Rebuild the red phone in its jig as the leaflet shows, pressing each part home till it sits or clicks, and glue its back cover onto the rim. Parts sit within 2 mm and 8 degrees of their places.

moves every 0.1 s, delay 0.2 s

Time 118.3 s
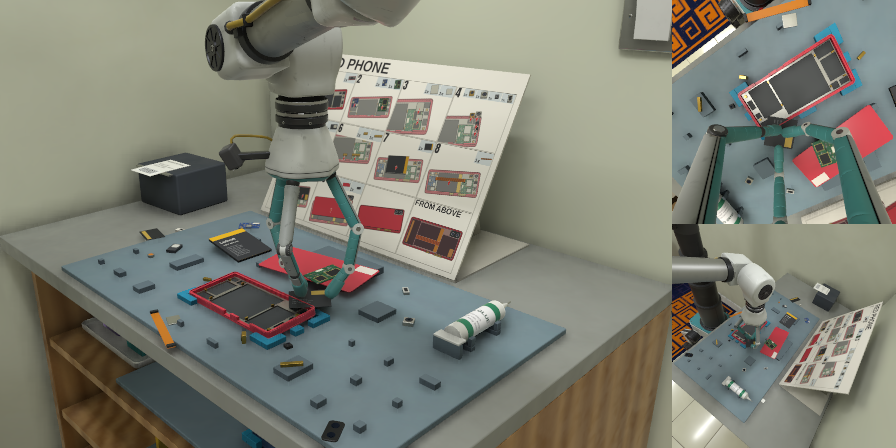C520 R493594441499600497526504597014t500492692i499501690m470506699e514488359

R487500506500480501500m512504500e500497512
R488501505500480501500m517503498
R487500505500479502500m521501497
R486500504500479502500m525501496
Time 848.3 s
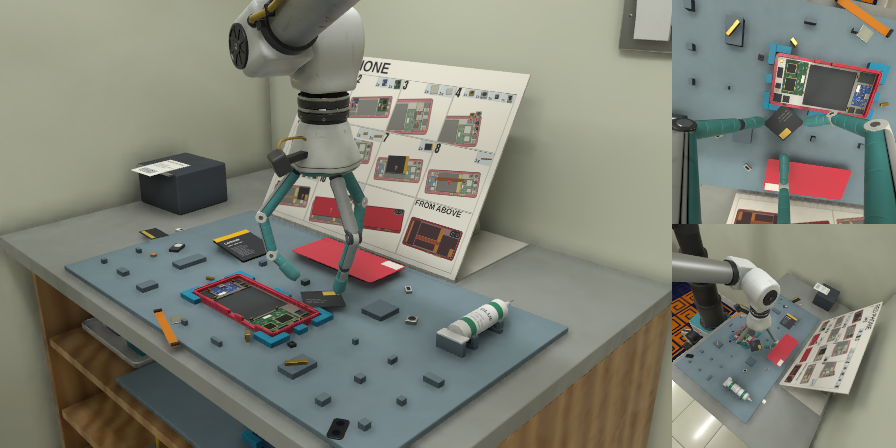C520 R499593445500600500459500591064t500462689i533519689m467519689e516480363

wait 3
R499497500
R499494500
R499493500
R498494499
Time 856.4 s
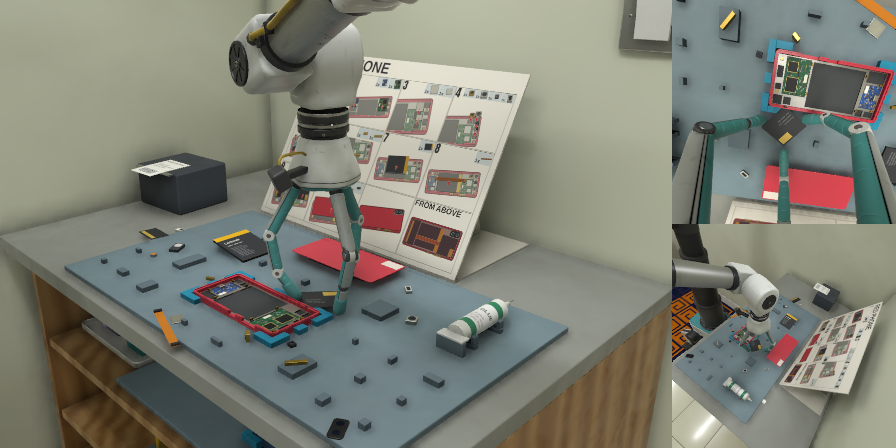C520 R499597445500600500459500591063t500462700i533518699m467519699e515482364

Ri501502501
hold
hold
Ri502502501
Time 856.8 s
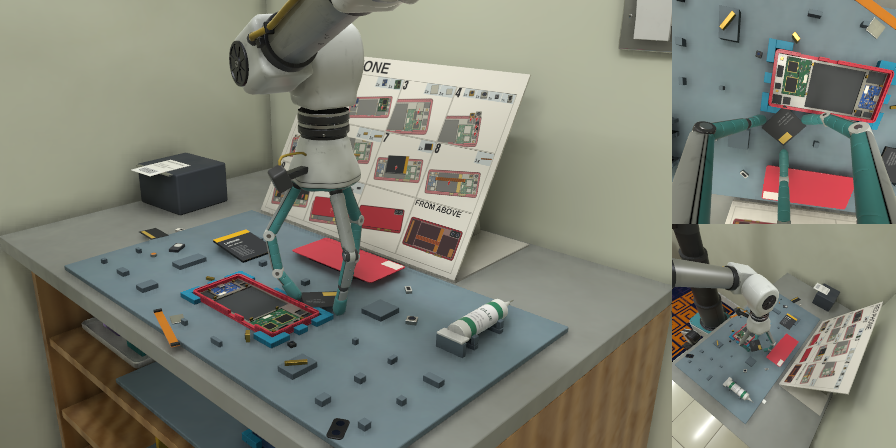C520 R499597445500600500459500591062t500462700i532518699m467519699e515483364

hold
hold
hold
Ri503503501
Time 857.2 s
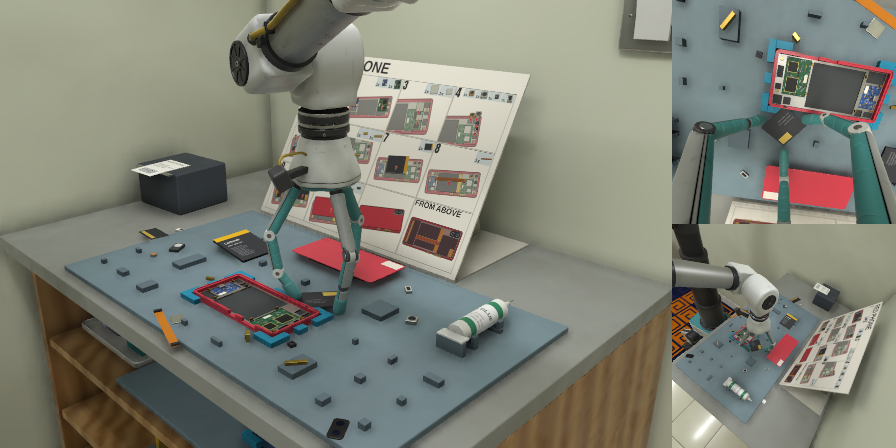C520 R499597445500600500459500591063t500462700i532518699m467519699e515482364

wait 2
R499501501
hold
R499501502
hold
R499501501i503504500
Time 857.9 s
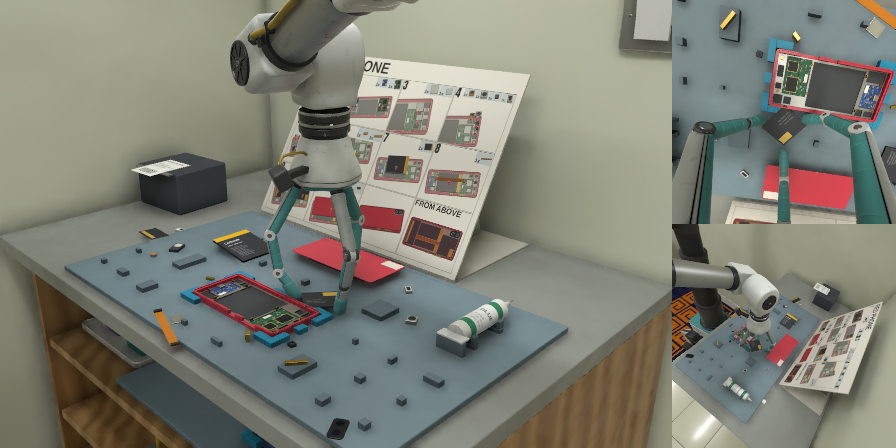C520 R500597445500600500459500591063t500462700i533518700m467519699e515482364

R499501501499500500500
R499500501498500501500i502505500
R499500501497500501500
R499499501497500502500
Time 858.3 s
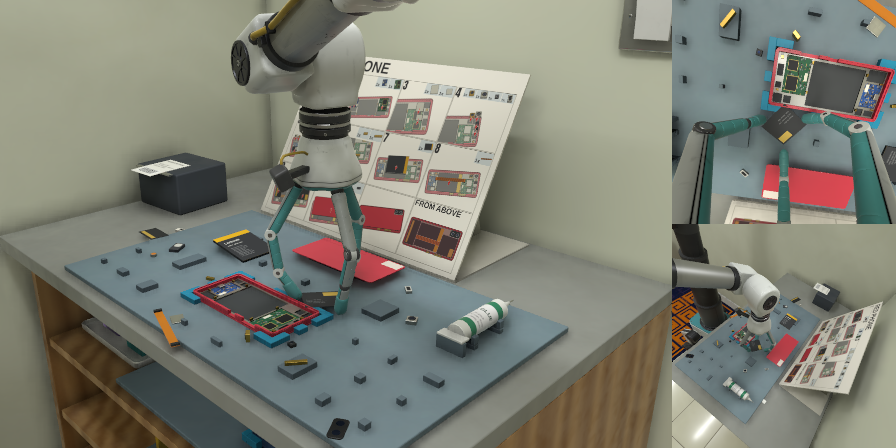C520 R500597446500600500458500591063t500462700i534518699m467519699e515483365

R499499501497500502500
R499499501497500502500i501502501
hold
Ri499499500
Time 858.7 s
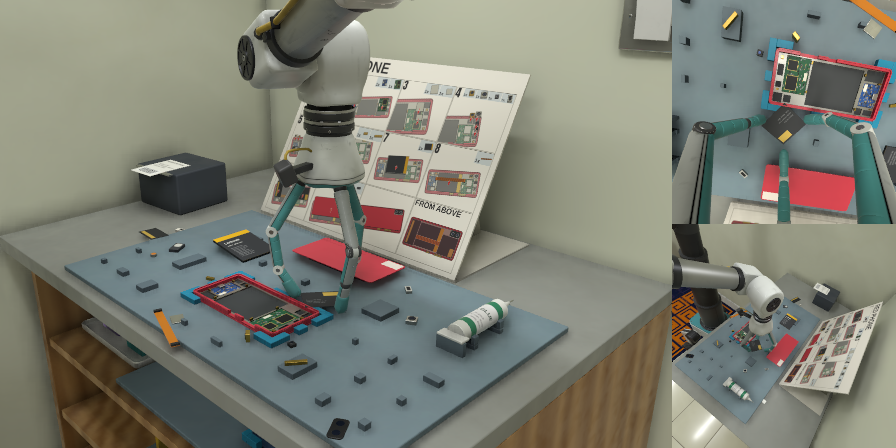C520 R500597446497600497458502591065t500462700i534522699m467519699e515482367

R498500499499500500500t500500499i499498500
hold
Ri499498500
hold
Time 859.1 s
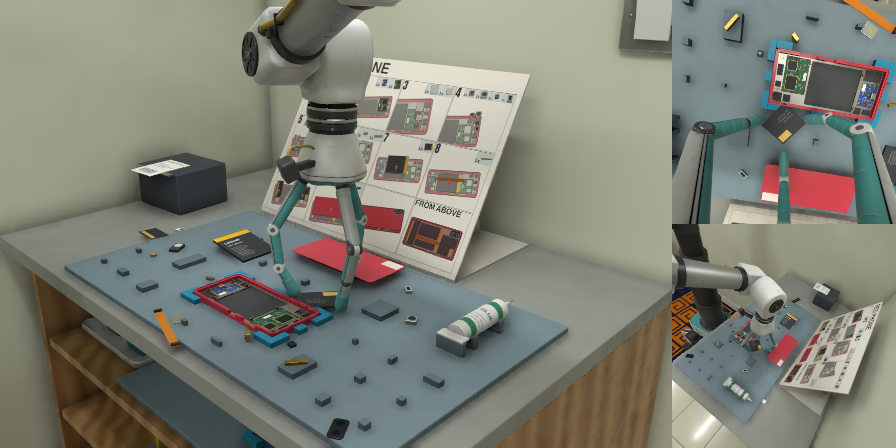C520 R500597446496600495458503591065t500462700i534521700m467519699e515482368

hold
R498501498502500499500
R497502498503500498500
R497503496505500497500
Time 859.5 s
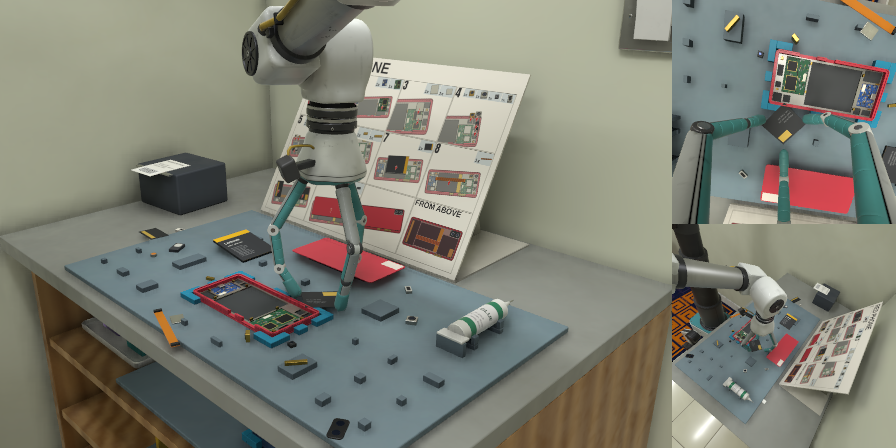C520 R500597446496600494458504591064t500462699i534520700m467519699e515482368

R497502497505500497500
hold
hold
R498502499501500499500i501500500
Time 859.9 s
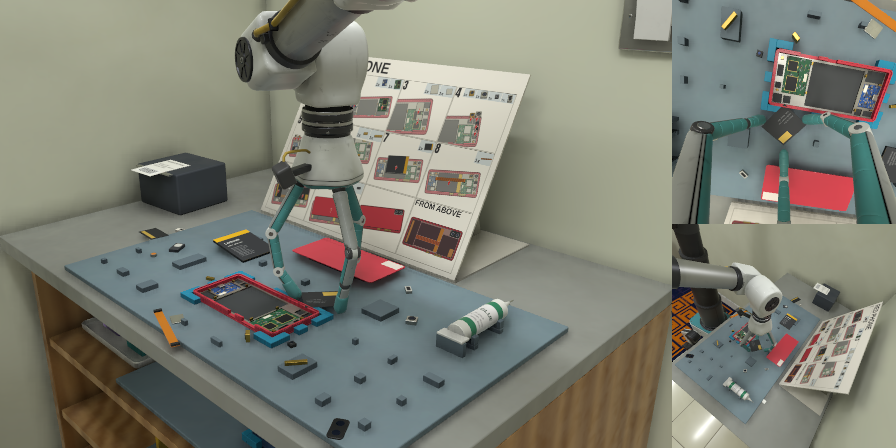C520 R499597446499600499458501591063t500462699i533519700m467519699e515482365

Rt500502501i500499500m502499500
Rt500504500i494497499m505497499
Rt500514497i481489495m519489495
Rt500523494i470482491m529483491
